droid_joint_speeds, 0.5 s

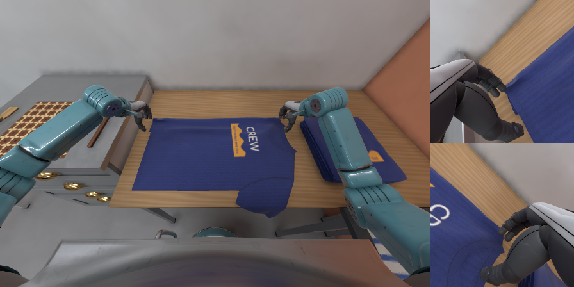R joints 35 29 -15 98 25 -82 17, 568 -299 903, 0 0 -100, 100 0 0, 60, tips 15 9 124, 21 84 125, 4 84 125. L joints 50 49 -46 97 40 -68 38, 570 301 902, 0 0 -100, -100 0 0, 60, tips 15 -10 124, 21 -84 125, 4 -85 125. Torso joints 316. Base. Head 0 55. Camera 137 0 1361, 57 0 -82, 0 -100 0

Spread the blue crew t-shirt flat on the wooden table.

[-0.12, 0.04, 0.04, 0.16, 0.00, -0.02, 0.04, 0.38, 0.000, 0.000, 0.000, 0.000, 0.000, 0.000, 0.000, 0.000, 0.000, -0.09, 0.08, 0.02, 0.16, -0.03, -0.01, 0.08, 0.37, 0.000, 0.000, 0.000, 0.000, 0.000, 0.000, 0.000, 0.000, 0.000, 0.000, 0.000, 0.000, 0.000, 0.00, 0.00]
